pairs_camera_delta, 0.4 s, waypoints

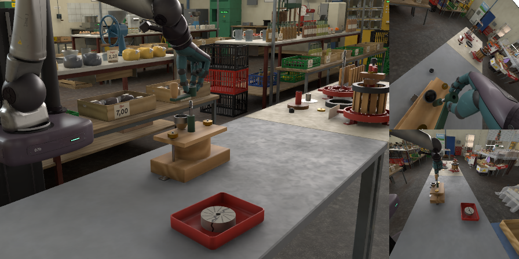R -12 -121 1137, 1 96 28, 60 -22 76, 21, tips 15 28 124, 24 63 125, 6 65 125, -10 43 56, -22 42 51. Base. Camera 446, -1 -96 -28

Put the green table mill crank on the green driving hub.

position x=+0 y=+11 z=+5 rotation rx=-0.8 ry=+0.0 rz=+0.0 grip=-15 thumb thumb_x=+3 thumb_y=+27 thumb_z=-10 index index_x=-2 index_y=-12 index_z=-4 middle middle_x=+0 middle_y=-13 middle_z=-5 ring ring_x=+0 ring_y=-1 ring_z=+1 little little_x=+0 little_y=+0 little_z=+0 | base forward=-1 left=+0 turn_left=+0.0
